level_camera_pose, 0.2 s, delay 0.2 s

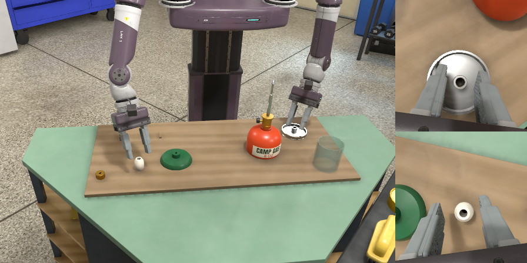R -153 631 827, 22 91 -36, -86 0 -51, 45. L 353 661 1040, -28 87 -41, -83 0 56, 36. Base. Camera 711, 1 56 83, 100 -3 0
R462658457522591464414500449045 L588665510472587459417500556036 B500500500

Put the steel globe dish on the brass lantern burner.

L588667510
